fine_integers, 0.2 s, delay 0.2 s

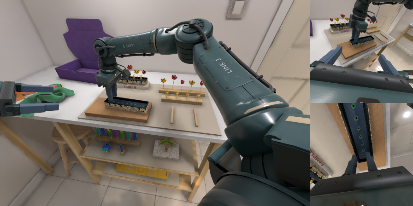R 596 -165 872, 7 7 -100, -66 75 1, 27. L 538 28 972, 7 -92 -38, -100 -7 0, 110. Base. Head -35 37. Camera 100 -50 1185, 65 -46 -60, -58 -82 0
59570,-16477,87194,-10779,28594,617,2727,53834,2801,97232,15537,-14530,10412,11000,0,0,0,-6159,6445

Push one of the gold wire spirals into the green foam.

59573,-16492,88508,-10768,28598,611,3377,53831,2797,97240,15537,-14531,10413,11000,-3,21,-1,-6152,6439
